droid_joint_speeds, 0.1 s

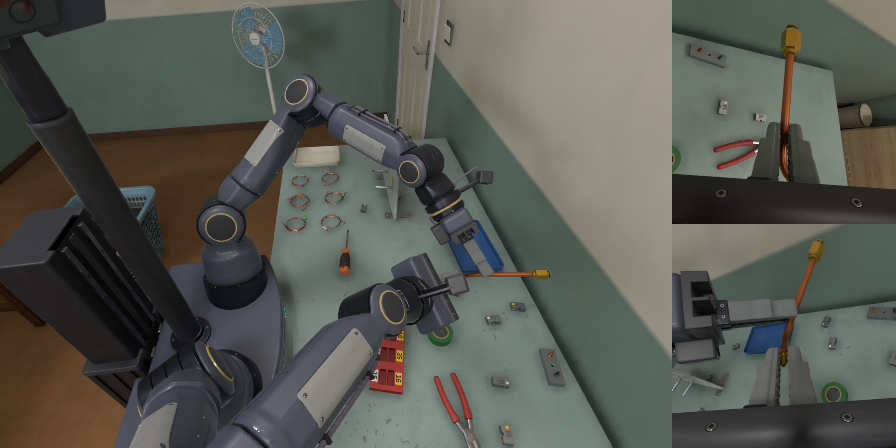R joints 56 31 83 121 81 -19 88, 514 -91 338, 74 50 -45, 27 -83 -49, 7. L joints 9 44 50 85 -40 33 -139, 586 -62 323, 42 -64 -64, -23 -76 60, 7. Torso joints 545. Base. Camera 301 -457 835, 4 74 -67, 99 -10 -6

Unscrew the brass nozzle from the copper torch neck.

[-0.15, -0.42, -0.40, -0.02, 0.26, 0.45, -2.03, 1.00, 0.00, 0.00, 0.00, 0.00, 0.00, 0.00, 0.00, 1.00, 0.000, 0.000, 0.000, 0.00]
